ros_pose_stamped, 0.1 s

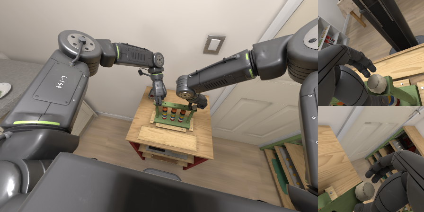R 486 -105 1008, 0 -1 -100, 42 -91 1, 43, tips 12 10 104, 21 66 105, 5 66 105, -8 33 52, -18 33 46. L 486 103 1007, 0 0 -100, 90 43 0, 42, tips 14 -12 104, 20 -67 106, 5 -66 105, -8 -34 52, -18 -33 47. Base. Head 12 54. Camera 127 16 1468, 57 12 -81, 21 -98 0
right_pose: {position: {x: 0.4864, y: -0.1047, z: 1.0084}, orientation: {x: 0.976, y: 0.217, z: -0.001, w: 0.003}}
right_gripper: {position: 0.0433}
right_thumb: {thumb_x: 0.0120, thumb_y: 0.0103, thumb_z: 0.1042}
right_index: {index_x: 0.0205, index_y: 0.0660, index_z: 0.1051}
right_middle: {middle_x: 0.0055, middle_y: 0.0663, middle_z: 0.1048}
right_ring: {ring_x: -0.0080, ring_y: 0.0333, ring_z: 0.0518}
right_little: {little_x: -0.0184, little_y: 0.0329, little_z: 0.0465}
left_pose: {position: {x: 0.4863, y: 0.1031, z: 1.0072}, orientation: {x: -0.536, y: -0.844, z: -0.001, w: 0.001}}
left_gripper: {position: 0.0417}
left_thumb: {thumb_x: 0.0144, thumb_y: -0.0119, thumb_z: 0.1043}
left_index: {index_x: 0.0196, index_y: -0.0665, index_z: 0.1056}
left_middle: {middle_x: 0.0048, middle_y: -0.0658, middle_z: 0.1055}
left_ring: {ring_x: -0.0080, ring_y: -0.0340, ring_z: 0.0520}
left_little: {little_x: -0.0181, little_y: -0.0328, little_z: 0.0474}
base: {forward: 0.0000, left: 0.0000, turn_left: 0.000}
head: {pan: 0.210, tilt: 0.944}

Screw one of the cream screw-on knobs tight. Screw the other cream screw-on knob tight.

right_pose: {position: {x: 0.4863, y: -0.1046, z: 1.0085}, orientation: {x: 0.976, y: 0.217, z: -0.001, w: 0.003}}
right_gripper: {position: 0.0420}
right_thumb: {thumb_x: 0.0127, thumb_y: 0.0122, thumb_z: 0.1040}
right_index: {index_x: 0.0204, index_y: 0.0663, index_z: 0.1050}
right_middle: {middle_x: 0.0054, middle_y: 0.0667, middle_z: 0.1049}
right_ring: {ring_x: -0.0081, ring_y: 0.0339, ring_z: 0.0546}
right_little: {little_x: -0.0173, little_y: 0.0327, little_z: 0.0474}
left_pose: {position: {x: 0.4861, y: 0.1034, z: 1.0072}, orientation: {x: -0.536, y: -0.845, z: -0.001, w: 0.001}}
left_gripper: {position: 0.0414}
left_thumb: {thumb_x: 0.0136, thumb_y: -0.0115, thumb_z: 0.1043}
left_index: {index_x: 0.0195, index_y: -0.0660, index_z: 0.1050}
left_middle: {middle_x: 0.0048, middle_y: -0.0661, middle_z: 0.1056}
left_ring: {ring_x: -0.0080, ring_y: -0.0340, ring_z: 0.0540}
left_little: {little_x: -0.0181, little_y: -0.0327, little_z: 0.0483}
base: {forward: 0.0000, left: 0.0001, turn_left: 0.000}
